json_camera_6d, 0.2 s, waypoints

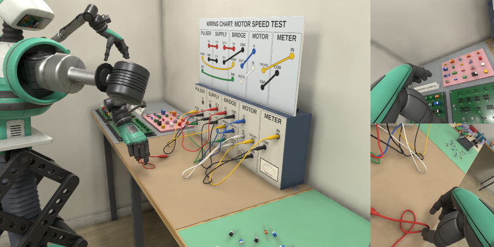R -156 128 1120, 7 93 35, 66 22 -72, 18, tips 15 24 124, 15 70 125, 6 43 74, -10 41 64, -22 39 59. L -319 -308 1466, 2 95 31, -70 23 -67, 96, tips 15 12 123, 21 -106 124, 4 -106 125, -13 -107 122, -28 -104 102. Base. Camera 510, -1 -95 -31
{"right": {"position": [-0.156, 0.128, 1.120], "rotation": [0.750, -0.283, 0.598, 0.658, 0.223, -0.719], "gripper": 0.018, "thumb": [0.015, 0.024, 0.124], "index": [0.015, 0.070, 0.125], "middle": [0.006, 0.043, 0.074], "ring": [-0.010, 0.041, 0.064], "little": [-0.022, 0.039, 0.059]}, "left": {"position": [-0.319, -0.308, 1.466], "rotation": [0.710, 0.207, -0.673, -0.704, 0.229, -0.672], "gripper": 0.096, "thumb": [0.015, 0.012, 0.123], "index": [0.021, -0.106, 0.124], "middle": [0.004, -0.106, 0.125], "ring": [-0.013, -0.107, 0.122], "little": [-0.028, -0.104, 0.102]}, "base": [0.000, 0.000, 0.000]}

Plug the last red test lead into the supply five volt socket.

{"right": {"position": [-0.143, 0.105, 1.125], "rotation": [0.750, -0.283, 0.598, 0.658, 0.223, -0.719], "gripper": 0.018, "thumb": [0.015, 0.023, 0.124], "index": [0.015, 0.071, 0.125], "middle": [0.006, 0.044, 0.073], "ring": [-0.010, 0.040, 0.066], "little": [-0.021, 0.040, 0.057]}, "left": {"position": [-0.319, -0.309, 1.465], "rotation": [0.710, 0.210, -0.672, -0.704, 0.227, -0.673], "gripper": 0.096, "thumb": [0.015, 0.012, 0.123], "index": [0.021, -0.106, 0.124], "middle": [0.004, -0.106, 0.125], "ring": [-0.013, -0.107, 0.122], "little": [-0.028, -0.104, 0.102]}, "base": [0.000, 0.000, 0.000]}
